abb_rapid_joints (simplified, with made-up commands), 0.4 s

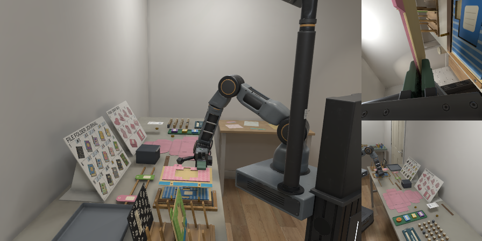R joints -27 52 110 64 88 -74, 278 298 112, -77 62 -16, 13 -10 -99, 5. Torso joints 576. Base. Camera -596 1009 581, 80 -55 -22, -57 -82 1
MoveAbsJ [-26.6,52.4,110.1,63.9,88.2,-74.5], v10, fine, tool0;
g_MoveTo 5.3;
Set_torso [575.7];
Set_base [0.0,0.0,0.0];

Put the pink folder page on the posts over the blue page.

MoveAbsJ [-26.9,54.1,108.9,63.7,87.9,-75.0], v30, fine, tool0;
g_MoveTo 0.0;
